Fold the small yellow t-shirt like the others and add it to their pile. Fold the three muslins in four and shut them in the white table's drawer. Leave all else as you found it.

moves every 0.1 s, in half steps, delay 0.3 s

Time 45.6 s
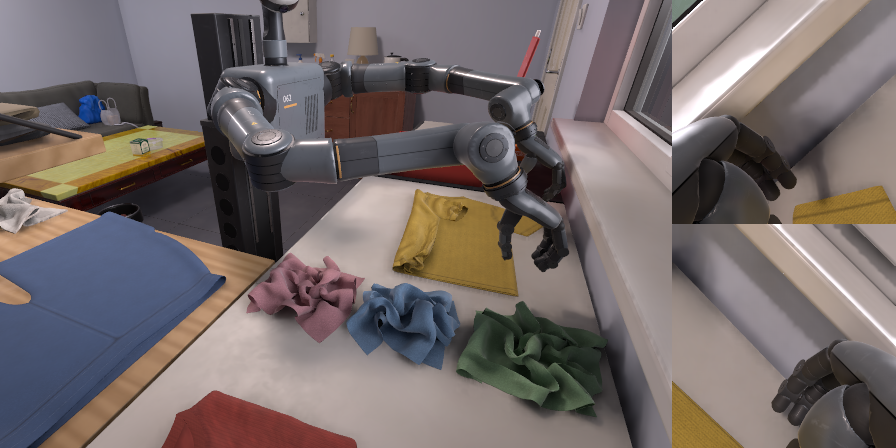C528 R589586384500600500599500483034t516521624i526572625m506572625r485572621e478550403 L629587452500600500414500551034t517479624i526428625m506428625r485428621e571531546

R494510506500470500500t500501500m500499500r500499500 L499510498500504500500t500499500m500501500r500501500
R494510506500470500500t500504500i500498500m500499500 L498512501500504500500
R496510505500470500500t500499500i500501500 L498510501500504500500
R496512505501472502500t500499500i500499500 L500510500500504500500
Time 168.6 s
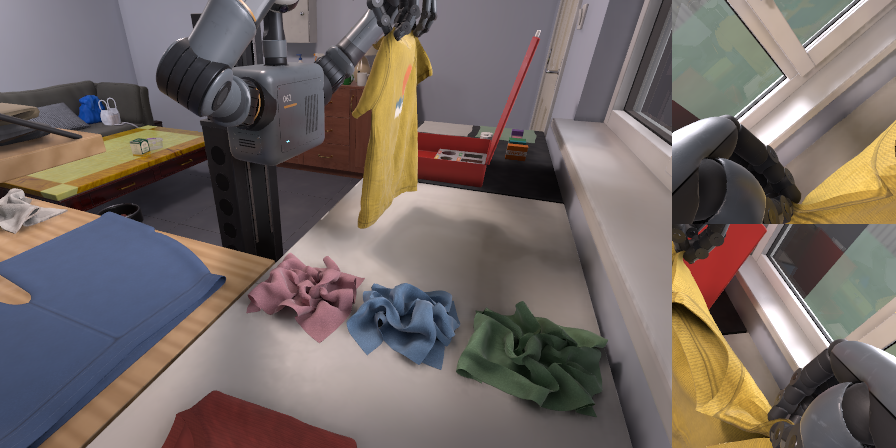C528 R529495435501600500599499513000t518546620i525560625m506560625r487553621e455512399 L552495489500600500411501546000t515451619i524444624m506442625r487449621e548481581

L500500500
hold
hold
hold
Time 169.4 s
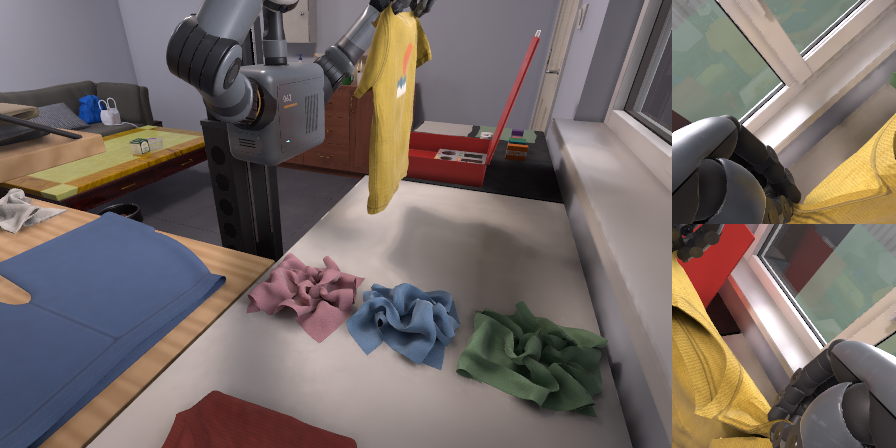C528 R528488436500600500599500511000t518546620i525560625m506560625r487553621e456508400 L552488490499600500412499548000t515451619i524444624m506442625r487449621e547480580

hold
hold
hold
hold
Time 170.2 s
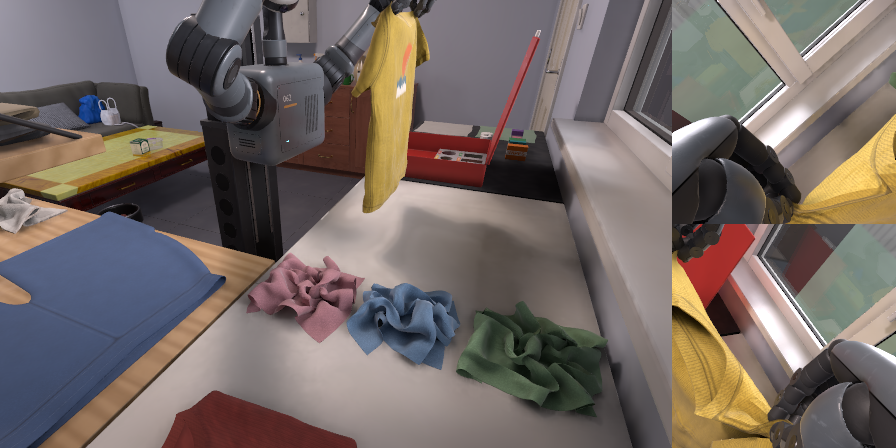C528 R528488436500600500599500511000t518546620i525560625m506560625r487553621e456508400 L552488490499600500412499548000t515451619i524444624m506442625r487449621e547480580

hold
hold
hold
hold
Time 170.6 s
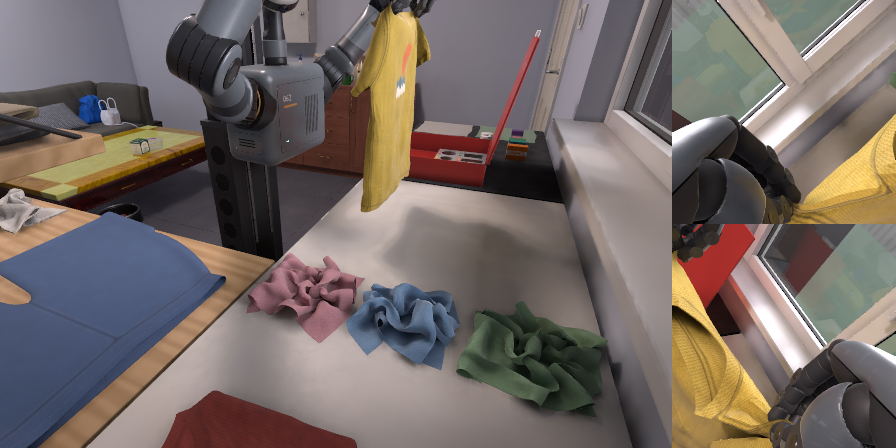C528 R528488436500600500599500511000t518546620i525560625m506560625r487553621e456508400 L552488490499600500412499548000t515451619i524444624m506442625r487449621e547480580

hold
hold
hold
hold
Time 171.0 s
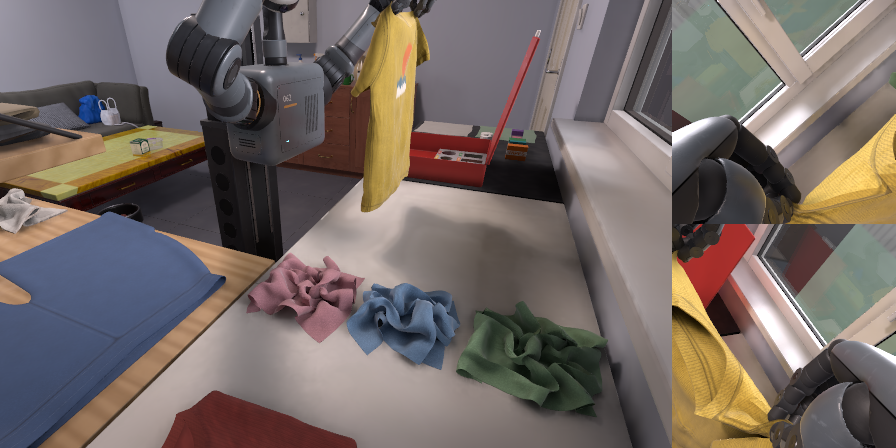C528 R528488436500600500599500511000t518546620i525560625m506560625r487553621e456508400 L552488490499600500412499548000t515451619i524444624m506442625r487449621e547480580

R477510509500504500500 L478510511
R455520518 L457522521
R443522522500504500500 L446524526499500498500
R443522522500504500500 L443524525
R448524522500504500500 L447526525
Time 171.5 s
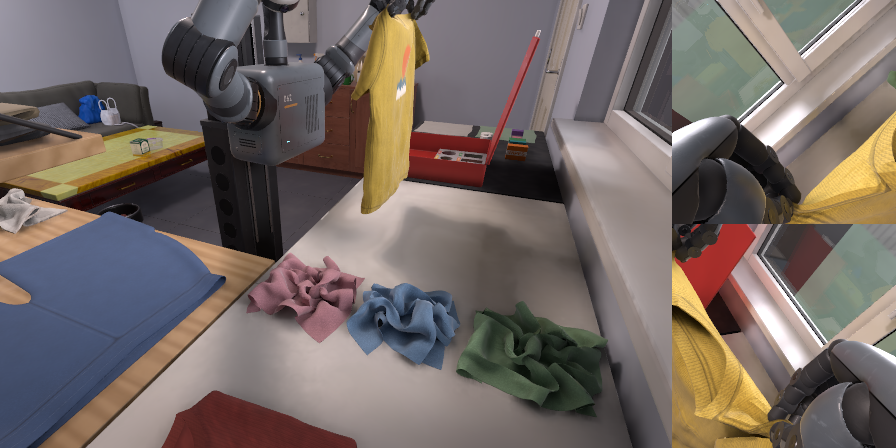C528 R524490438500600500600500509000t518546620i525560625m506560625r487553621e451509399 L548491492499600500412499548000t515451619i524444624m506442625r487449621e547481582

R450524521500506500500 L452526524
R448524522 L452526524e486500520
R445522521500504500500e415496521 L449524524
R446520519500504500500 L447524525500500500500
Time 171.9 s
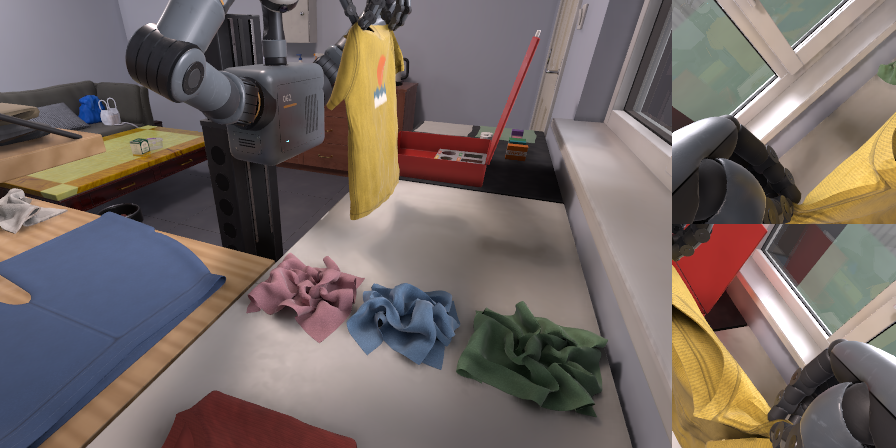C528 R512496443500600500600500505000t518546620i525560625m506560625r487553621e438511400 L536496497500600500412500548000t515451619i524444624m506442625r487449621e545482586

R452522517500504500500 L454526521
R489530504 L490530506
R528536488501502502500 L527534491
R550542479 L550540479
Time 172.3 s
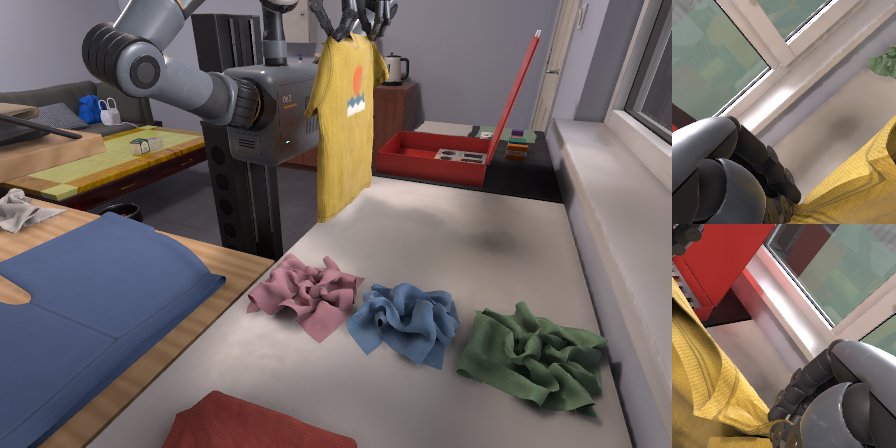C528 R501501447501600499600499502000t518546620i525560625m506560625r487553621e416508408 L525502502500600499412501548000t515451619i524444624m506442625r487449621e543482590

R554542477 L553542475
R543540481e518508487 L543540479
R536536486500500500500e520508486 L536536486501500502500
R534538487499500503500e528514481 L534536487502500503500
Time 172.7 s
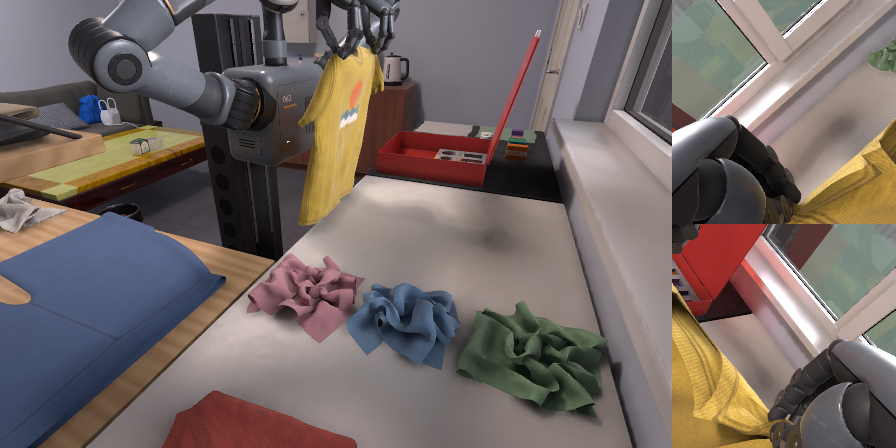C528 R509510444499600500600501502000t518546620i525560625m506560625r487553621e417509407 L533510499500600500412500548000t515451619i524444624m506442625r487449621e546485590

R537540485e535518481 L539538483
R541540482499500503500e535520481 L541540482500500504500
R539538483500500504500e537520480 L537538485
R536536486499500503500 L536536486501500502500
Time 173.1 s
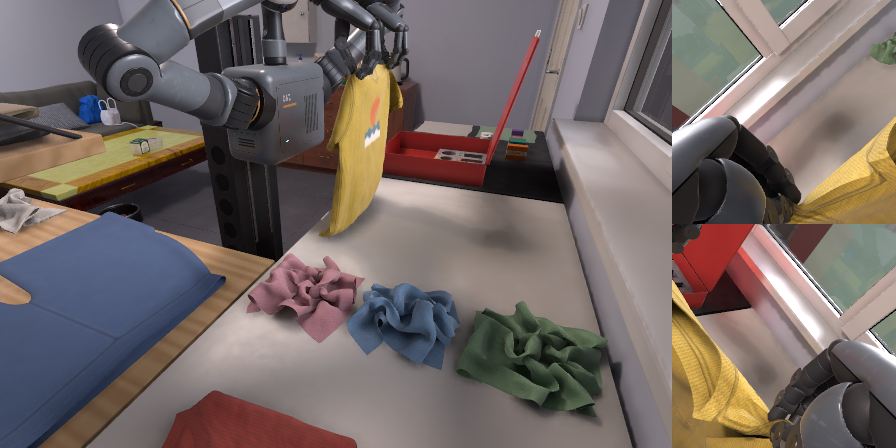C528 R517518440498600500600502502000t518546620i525560625m506560625r487553621e422512403 L541519495498600501412498548000t515451619i524444624m506442625r487449621e549488590

R536538486499500503500 L537536485501502502500
R537540485498500504500 L536538483502500503500
R539540483498500504500 L536540483502500503500e511508491
R539542483500500504500 L541540482502500503500e511508491
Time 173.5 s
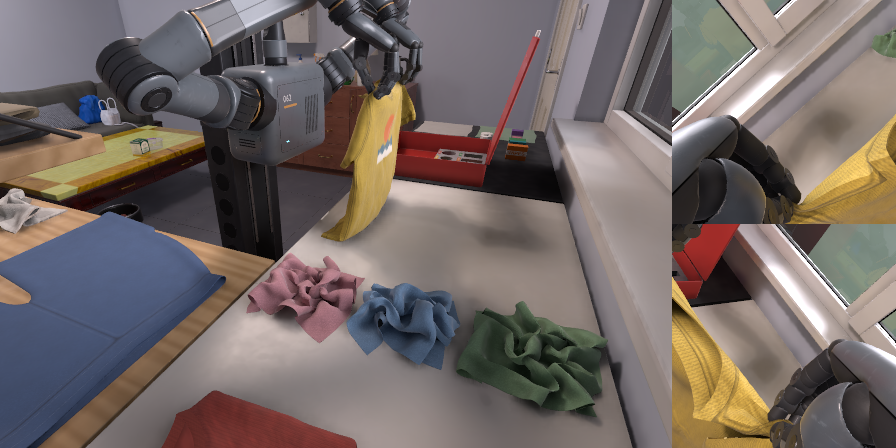C528 R525526437495600500600505502000t518546620i525560625m506560625r487553621e430517399 L550527492496600502412495548000t515451619i524444624m506442625r487449621e553491588

R540542485500500504500 L541542482500500504500
R542544484500500504500 L541544482500500504500
R542546484499500505500 L541546482503500505500
R541546482 L543544481503500505500
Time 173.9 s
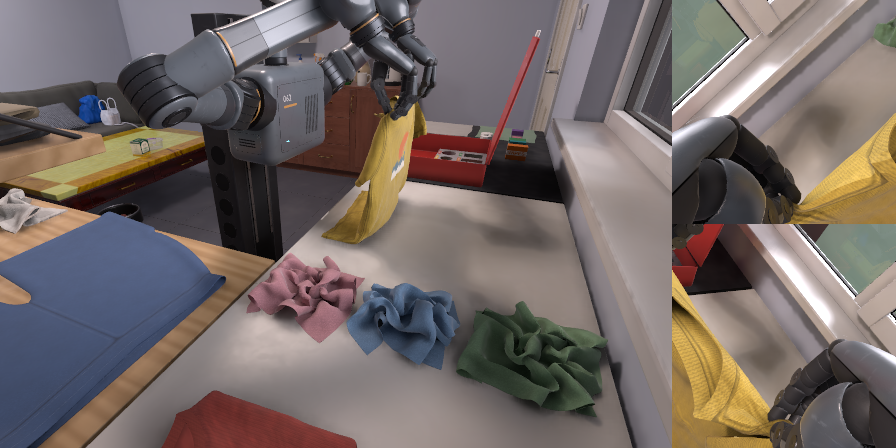C528 R534536433491600500600509502000t518546620i525560625m506560625r487553621e439522396 L558536488493600504413492548000t515451619i524444624m506442625r487449621e556493586

R541544482498500504500 L541544482502500503500
R541544482499500505500 L541544482502500503500
R542544484500500504500 L541544482502500503500
R542546484500500504500 L541544482500500504500
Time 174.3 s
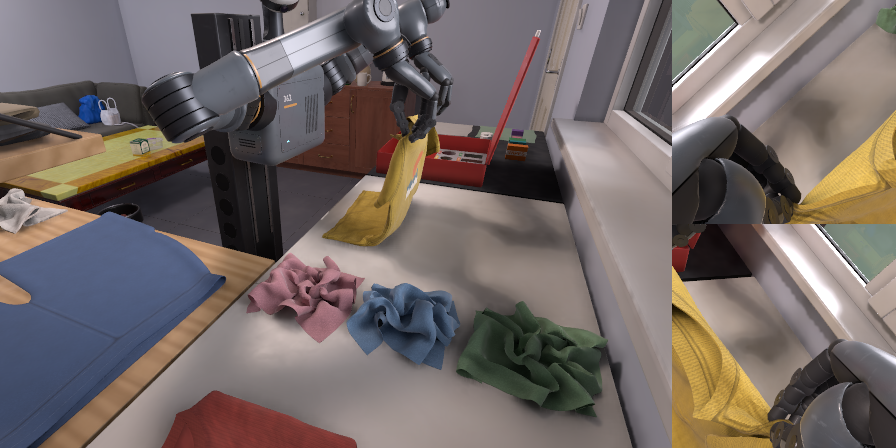C528 R543546429487599500599513502000t518546620i525560625m506560625r487553621e447528395 L568546484489599506413487548000t515450619i524444624m506442625r487449621e560497582

R541546482499500505500 L541544482500500504500
R541546482499500505500 L541544482503500505500e513514478
R541544482498500504500 L541546482503500505500e512514474
R541544482499500503500 L543544481502500503500
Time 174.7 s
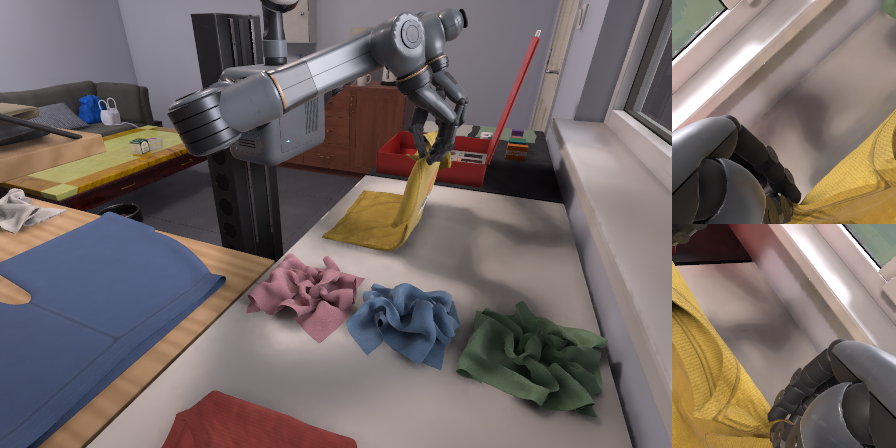C528 R552556425483598500598517502000t518546620i525560625m506560625r487553621e456533395 L577556480485599508414483547000t515450619i524444624m506442625r487449621e563502577

R542544484500500504500 L541544482502500503500
R542546484499500505500 L541544482500500504500
R541546482498500504500 L543546481500500504500
R541546482499500503500 L543546481502500503500
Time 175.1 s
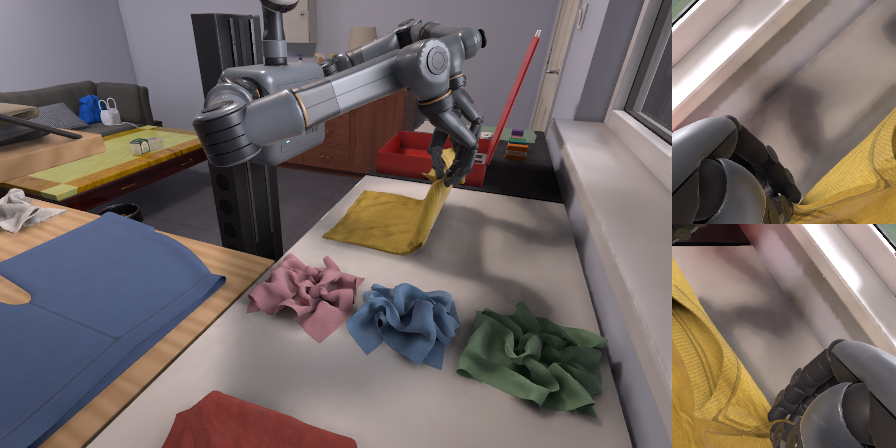C528 R562566421479598500598521502000t518546620i525560625m506560625r487553621e464538397 L586566476482598510414479547000t515450619i524444624m506442625r487449621e566506571

R541546482500500504500 L540544481502500503500
R541544482499500505500 L541544482502500503500
R541544482499500505500e541506517 L541546482503500505500
R539542483498500504500 L539542483
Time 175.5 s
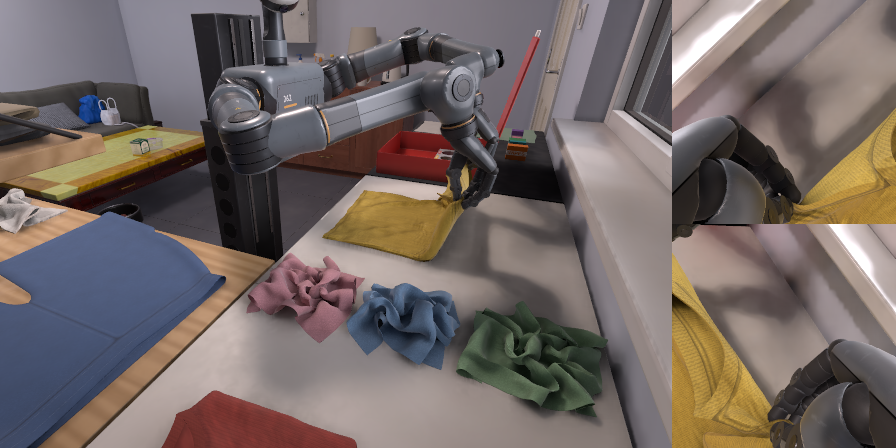C528 R571576417475597500597525502000t518546620i525560625m506560625r487553621e473542399 L595576471478597512415475547000t515450619i524444624m506442625r487449621e569512565

R536538486499500503500 L536538486502500503500
R534534487499500503500 L533536485502500503500
R533534485498500504500 L533536485500500504500
R533536485498500504500 L533536485
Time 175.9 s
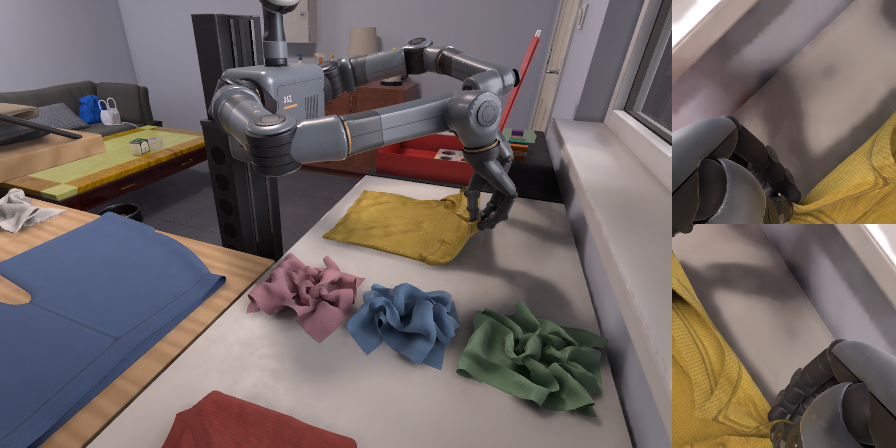C528 R579585413471596500596529502000t518546620i525560625m506560625r487553621e481544403 L604586468475596514416471546000t515450619i524444624m506442625r487449621e571519557

R534536487499500503500 L533536485501500502500
R534536487499500503500 L533536485502500503500
R531534486499500505500 L531534486502500503500
R520522490 L521522492
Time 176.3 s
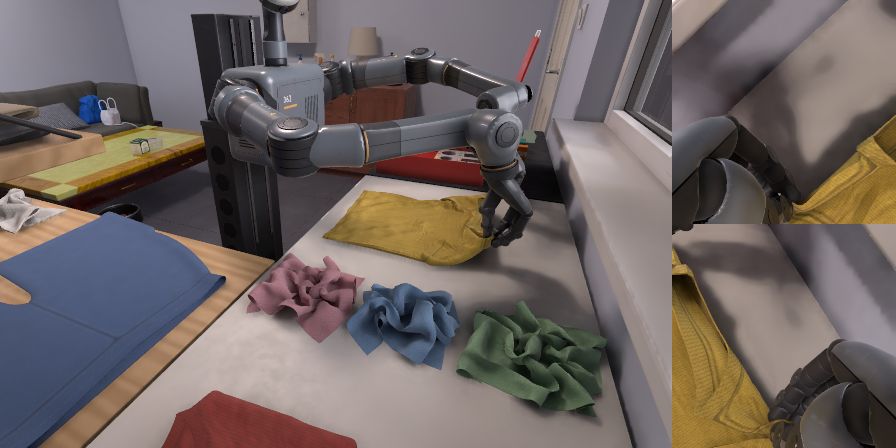C528 R587593410468595499595532502000t518546620i525560625m506560625r487553621e490546409 L611594464472595515417468546000t515450619i524444624m506442625r487449621e571525550

R508506498 Li498519491
hold
R498498501499500498500
L500500500
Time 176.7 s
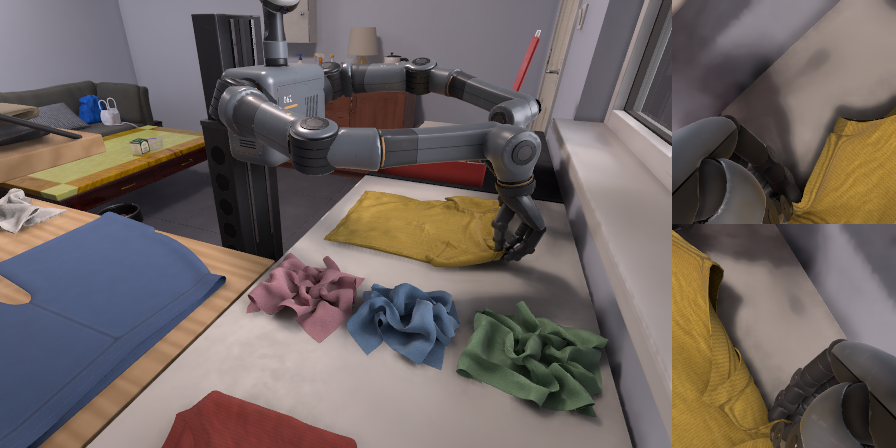C528 R592598408465594499594535502000t518546620i525560625m506560625r487553621e496547415 L616599463470594516418466545000t515450619i524444624m506442625r487449621e571530545

hold
R499500498 L502500499
R499500498 L502500499
hold
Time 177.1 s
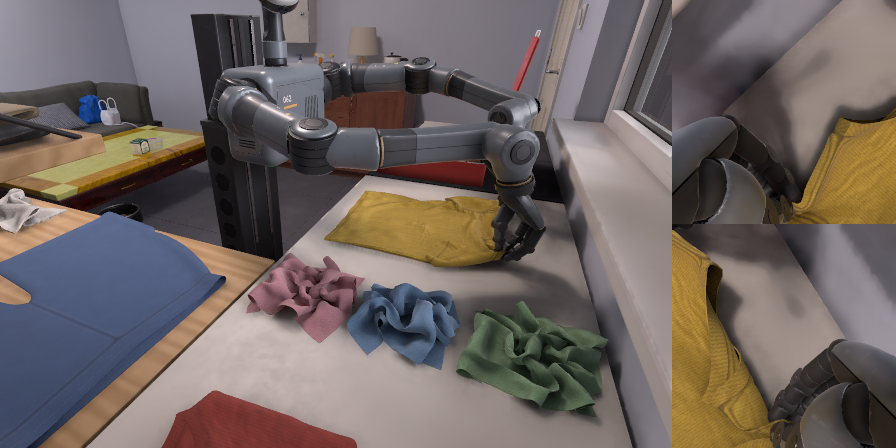C528 R591598408466594499594534502000t518546620i525560625m506560625r487553621e496547414 L616599463471594516417466545000t515450619i524444624m506442625r487449621e571530545

hold
hold
hold
R502502499 L502504499
R503508498 L502510499501500502500
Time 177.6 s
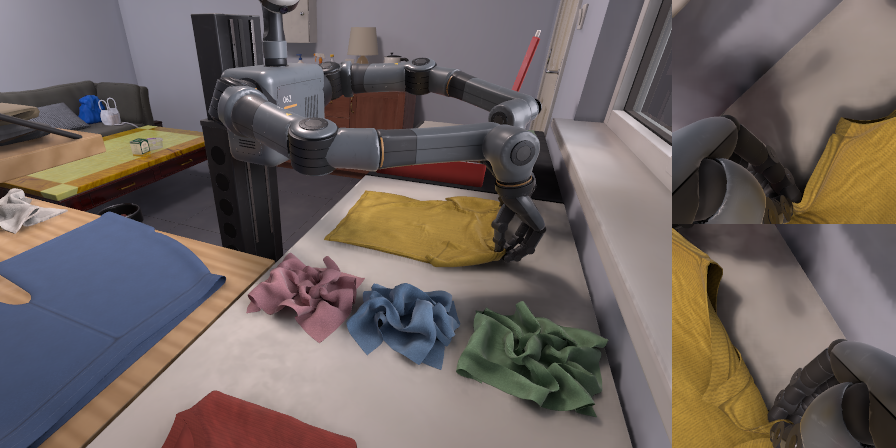C528 R591598408466594499594534502000t518546620i525560625m506560625r487553621e496547414 L616599462471594516417466545000t515450619i524444624m506442625r487449621e571530545

R504510500 L503512498
R504510500t504524487 L503512498t506478487
R504506500t503517492i499483493m500490495r500501500 L502508499t505486493i499514494m500509496r500498500
R504502500t501500500i499493498m500496498r500505500 L504502500t503502500i500504498m500503498r499494500
R504498500t499488503i500500499m500500499r499507500 Lt502515504i500497500m500498499r499492500
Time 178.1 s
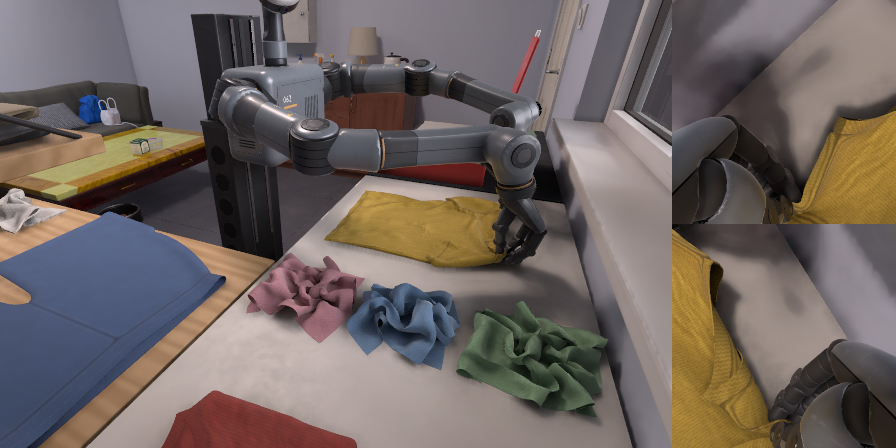C528 R592600407466594499594534502000t518546620i525560625m506560625r487553621e497548416 L617601462470594516418466545000t515450619i524444624m506442625r487449621e571532543

R504500500t499486504i500501500r499506500 L503500498t502516505i500496501m500499500
R503500501t499484503i500505500m500504500r499506500 L503500498t503519504i501493501m500495500r499493500
R504500502t500492501i500504500 L503500498t501509502i500496501m500497501r500496500
R505498501t500495500i500504500m500505500r500505500 Lt500506500i501495500m500495500r499494500
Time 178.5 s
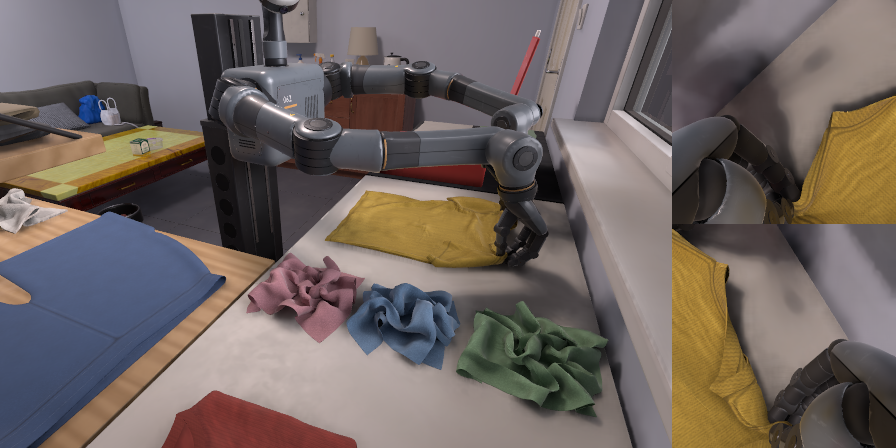C528 R593600407466594499594534502002t517540622i525558624m506559624r486558621e498548417 L617601462470594516418466545000t516459621i524442624m506441624r486442621e570533542

R504498500502500499500t500499500m500502500r500502500 L503498498t499500500i500499500m500498500r500498500
R508496498502500492500t500498500i500503500m500503500r500503500 L508494498496500493500t499502500i500497500m500496500r500497500
R514492496501500486500t500498500 L511488496493500485500t500501500m500498500
R516490495501500483500i500502500m500502500r500502500 L514484496492498484500t500502500i500497500m500498500r500498500
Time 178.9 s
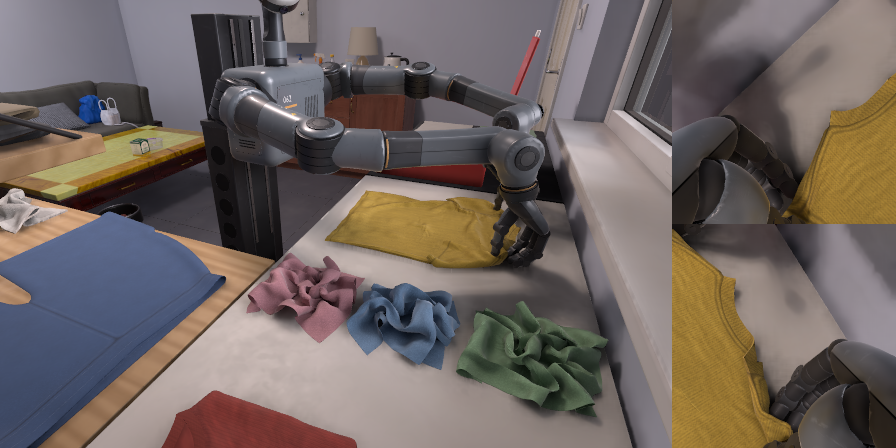C528 R594600407466594499594534502018t517529623i525564624m506564624r486564621e499548418 L618602461470594516418466545018t517471624i525436625m506437625r486436621e570533541

R514490496500500481500t500498500i500502500m500502500r500502500 L514484496491498485500i500499500
R514490496500500481500 L514486496491500485500i500498500m500498500r500498500
R511488496500498481500t500498500 L512484500491500485500t500501500e502476520
R491472493501500486500m500501500r500501500 L495470515492500486500t500502500
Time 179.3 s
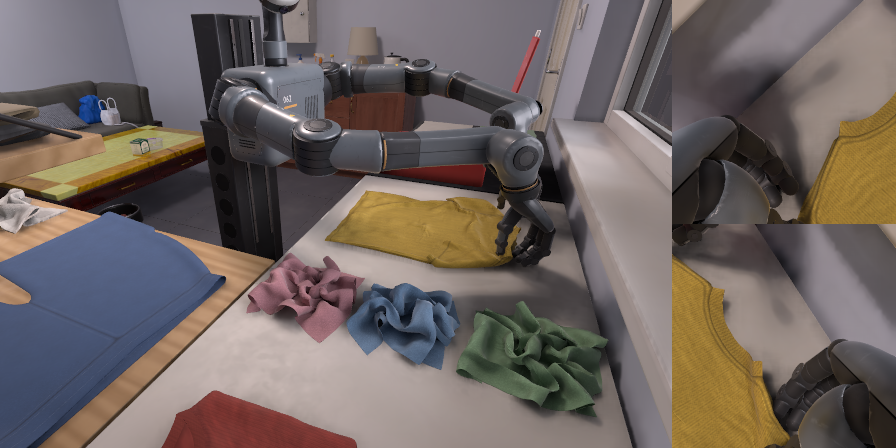C528 R598599407476597500597524502023t517527623i525566624m506566624r486567621e496549415 L621599460479597512415476546022t517473624i525434625m506434625r486434621e571530545

R469454491502500487500i500501500m500501500r500501500 L481456530494500487500i500499500m500499500r500499500
R457448491502500487500t500499500m500501500 L472448538496500489500i500499500m500499500r500499500
R457448491502500487500t500498500i500502500m500501500r500501500e440484459 L472446538494500490500t500501500i500499500m500499500r500498500
R461450489500500488500m500501500e442482465 L474448539494500490500t500501500i500499500m500499500
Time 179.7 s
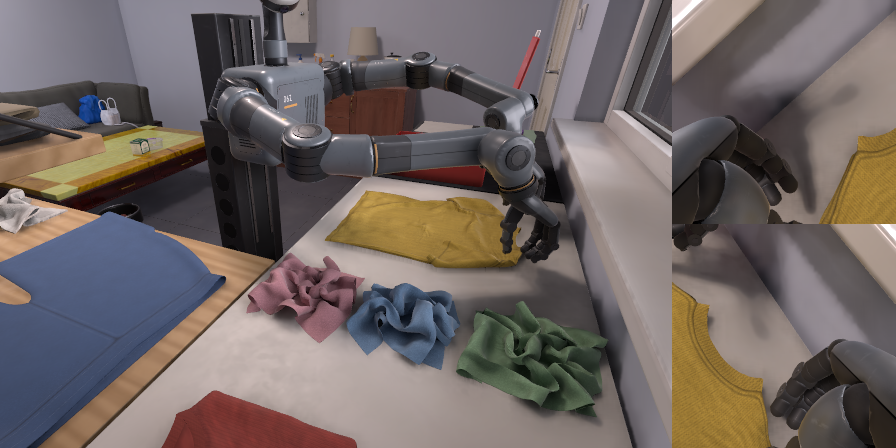C528 R598594405488599500599512502026t517526623i525568624m506568624r486568621e488549409 L622594462490599505413489547025t517474624i525432625m506432625r486432621e571522553

R459454490501500490500t500499500 L474454539495502491500
R446468488501498495500 L466470541
R433484489502494499500 L459486541500504500500
R427494488502494499500 L458492542503506501500
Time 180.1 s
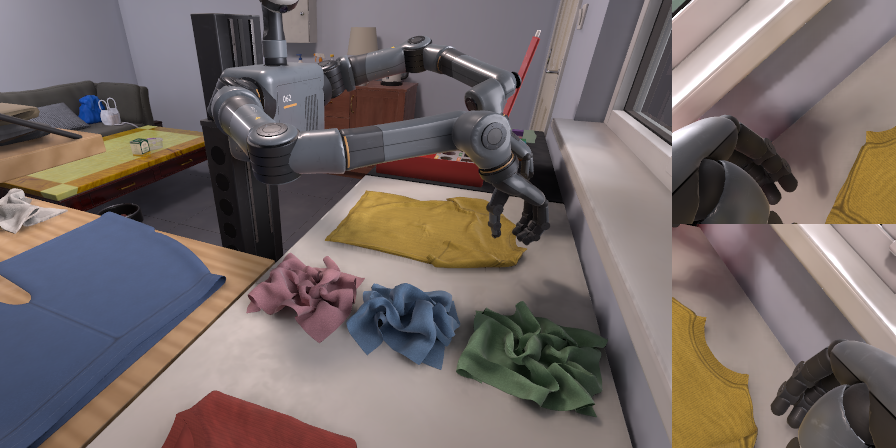C528 R589583403498600499600502502029t517524623i526570624m506569624r485569621e475546401 L616583470499600500412499548028t517475624i526431625m506431625r485430621e570513567

R427496488500494500500 L457494545503506501500
R427494488501494502500 L457494545500506500500
R427494488501494502500 L457494545500506500500
R427494488501494502500 L458494542501506502500
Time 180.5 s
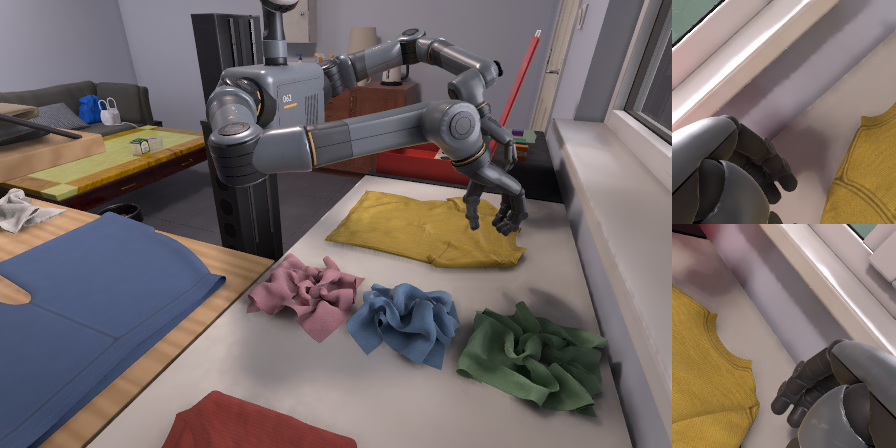C528 R575579400501600500600499506029t517524623i526570624m506569624r485569621e459545396 L608579479500600500414500551028t517475624i526431625m506431625r485430621e567510578

R432494487501496502500 L461494540501506502500
R458496493 L475496524
R486500499501498502500
R502502499
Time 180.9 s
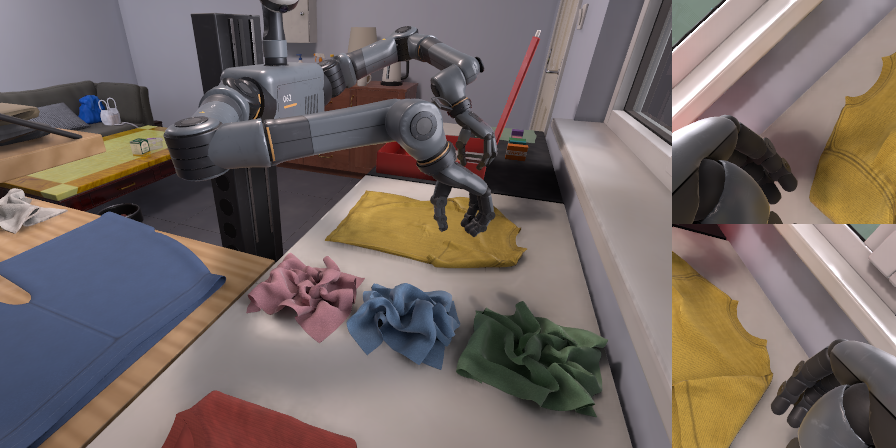C528 R559578398500600499599500510029t517524623i526570624m506569624r485569621e444540394 L598578489500600500416500555028t517475624i526431625m506431625r485430621e563509589

hold
R499500505
R491504536502502499500 L502504499500496500500
R484508566 L506510494500494500500
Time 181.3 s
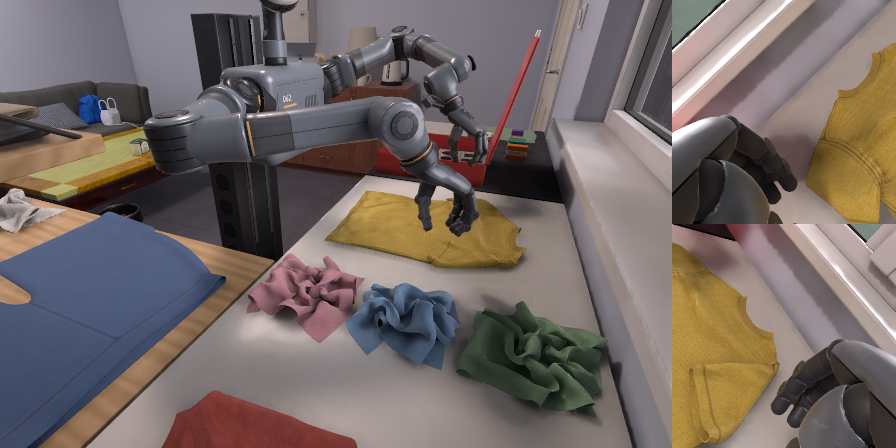C528 R555578397500600500599500511029t517524623i526570624m506569624r485569621e442540395 L596578491500600500417500555028t517475624i526431625m506431625r485430621e562509590

R482510579500502500500 L509512492500494500500
R483512580500502500500e491494501 L509512492500492500500
R482512583500502500500 L507514491500492500500
R482510583500502500500 L507512491500492500500
